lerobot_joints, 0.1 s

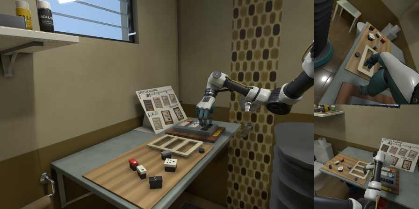R joints 22 47 96 84 -100 -62, 438 -370 115, 0 0 -100, 21 98 0, 58, tips 15 10 125, 24 83 125, 7 84 125, -10 40 66, -21 39 59. Torso joints 365. Base. Camera 195 555 393, 49 -85 -18, -87 -50 -4
{"j1.pos": 22.5, "j2.pos": 46.9, "j3.pos": 95.6, "j4.pos": 84.5, "j5.pos": -100.2, "j6.pos": -62.3, "grip.pos": 61, "thumb_x.pos": 14.6, "thumb_y.pos": 10.3, "thumb_z.pos": 124.6, "index_x.pos": 23.7, "index_y.pos": 83.2, "index_z.pos": 125.2, "middle_x.pos": 6.8, "middle_y.pos": 83.7, "middle_z.pos": 125.1, "ring_x.pos": -9.9, "ring_y.pos": 40.1, "ring_z.pos": 65.8, "little_x.pos": -21.0, "little_y.pos": 39.2, "little_z.pos": 59.4, "t1.pos": 365.2, "forward.pos": 0.0, "left.pos": 0.0, "turn_left.pos": 0.0}

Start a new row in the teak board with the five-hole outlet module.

{"j1.pos": 22.5, "j2.pos": 46.9, "j3.pos": 95.6, "j4.pos": 84.5, "j5.pos": -100.2, "j6.pos": -62.3, "grip.pos": 60, "thumb_x.pos": 14.6, "thumb_y.pos": 9.9, "thumb_z.pos": 124.6, "index_x.pos": 23.8, "index_y.pos": 82.4, "index_z.pos": 126.0, "middle_x.pos": 6.8, "middle_y.pos": 84.6, "middle_z.pos": 125.1, "ring_x.pos": -9.9, "ring_y.pos": 40.0, "ring_z.pos": 65.7, "little_x.pos": -20.7, "little_y.pos": 39.3, "little_z.pos": 59.5, "t1.pos": 365.2, "forward.pos": -0.1, "left.pos": 0.3, "turn_left.pos": 0.2}
